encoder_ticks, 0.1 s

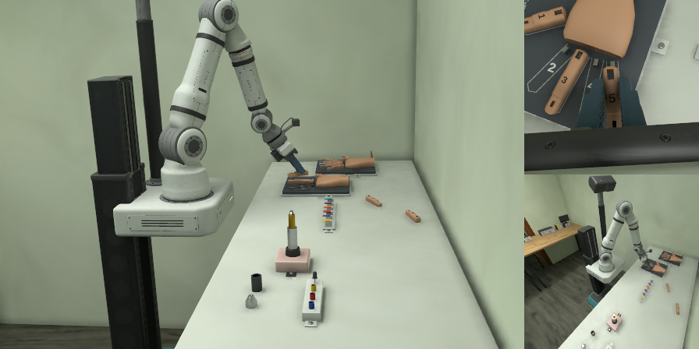R joints -49 18 143 45 -20 -22, 383 290 89, 53 24 -82, 41 -91 0, 14. Torso joints 494. Base. Camera 561 -1678 581, -15 96 -25, 99 14 -4
1490,2257,3681,2554,1818,1794,14,494,0,0,2048

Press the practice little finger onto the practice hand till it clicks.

1489,2277,3688,2509,1799,1843,0,494,0,0,2048
